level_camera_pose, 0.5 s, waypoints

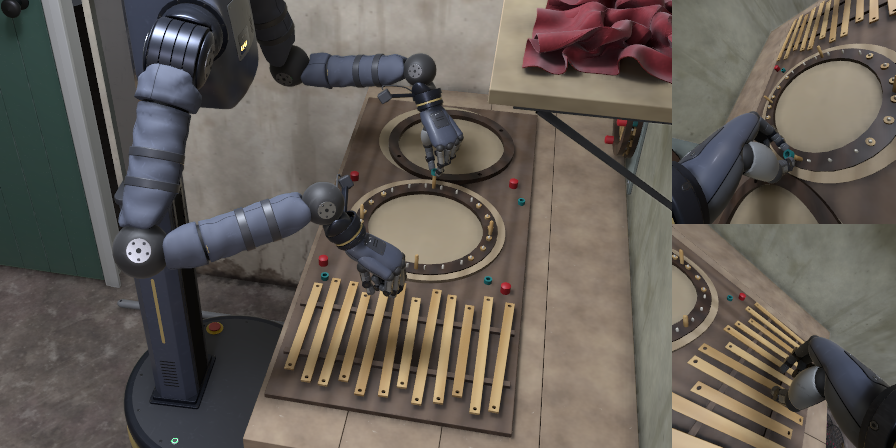R 76 1146 1210, 0 100 0, 98 0 -20, 13, tips 15 27 124, 15 66 125, 6 43 75, -10 40 66, -22 39 60. L 214 1208 1672, 1 100 1, -47 0 88, 3, tips 15 -35 124, 16 -60 125, 7 -45 62, -10 -43 56, -22 -42 51. Base. Camera 1285, 0 63 77, 100 1 0
R519787552500600500598500480013t500500500i500500500m500500500r500500500l500500500 L554802668501600501453500588003t500500500i500500500m500500500r500500500l500500500 B500500500

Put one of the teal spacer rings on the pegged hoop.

Ri500501500l501500499 L554810668501600501453500588000t502489497i502511496
